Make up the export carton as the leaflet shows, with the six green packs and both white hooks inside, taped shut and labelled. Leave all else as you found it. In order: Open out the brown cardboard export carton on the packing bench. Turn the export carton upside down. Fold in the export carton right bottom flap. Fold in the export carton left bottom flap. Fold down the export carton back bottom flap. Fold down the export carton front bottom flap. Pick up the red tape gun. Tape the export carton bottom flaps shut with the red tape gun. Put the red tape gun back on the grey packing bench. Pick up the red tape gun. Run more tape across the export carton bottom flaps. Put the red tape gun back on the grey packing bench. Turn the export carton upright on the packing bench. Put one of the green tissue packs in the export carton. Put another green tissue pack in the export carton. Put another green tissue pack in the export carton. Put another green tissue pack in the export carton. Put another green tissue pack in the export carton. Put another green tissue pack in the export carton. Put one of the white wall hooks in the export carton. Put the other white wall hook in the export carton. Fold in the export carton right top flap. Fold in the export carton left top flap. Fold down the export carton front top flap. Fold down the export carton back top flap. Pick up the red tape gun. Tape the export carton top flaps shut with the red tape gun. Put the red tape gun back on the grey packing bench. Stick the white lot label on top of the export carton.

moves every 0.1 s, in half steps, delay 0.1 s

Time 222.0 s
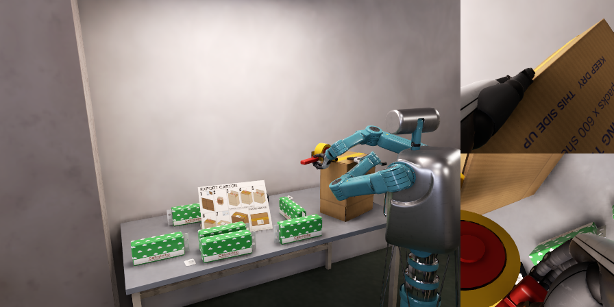C513 R615613684451499587511599508016t518531624i524563626m506562624e692581675 L684639697503588548515547413030t556396574i527356596m504346602e628635615

R485506489509500487500t496522492i498484495e476524478
R485506489507500491500
R485508491 Li500501501
R485510491t494522491i498483494m500491496 Lm498517516
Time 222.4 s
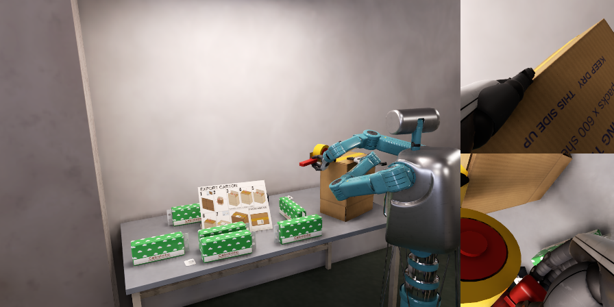C513 R612614682450498587519597513016t519531624i524564626m506561624e688586670 L684639697503588548515547413030t556396574i527356597m505346602e628636615

R487514493502500496500 Li500501500
R490514495 Li500500499m498517515
R494512497t493522492 Li500501500m498516515
R496508498502500498500e497498492
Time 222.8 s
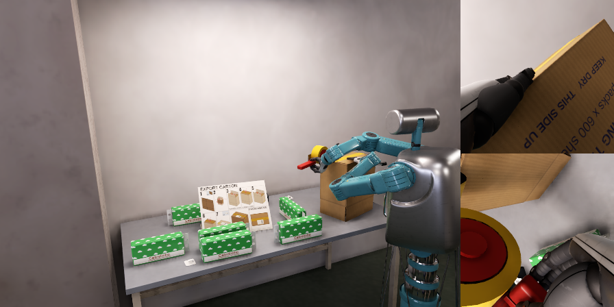C513 R609617680450498587521597515016t518531624i524563626m507561624e685588667 L684639697503588548515547413030t556396574i527357597m504347602e628635615

Re499496494 Li500500501
Li500499500m499516514
R500498502 Li500501501
Li500501501
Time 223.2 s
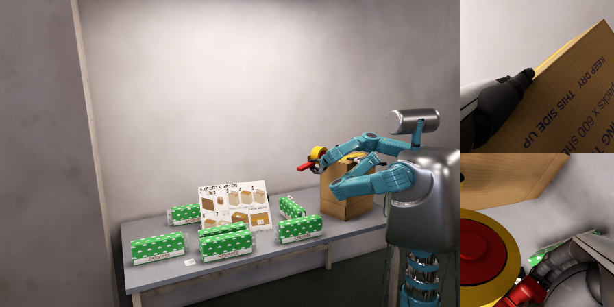C513 R609618680450497587521597515016t518531624i524563626m507561624e685588666 L684639697503588548515547413030t556396574i527356596m504346602e628636615

Lm499516515
Rt492523492m499492497e503480494
Re503470486
hold
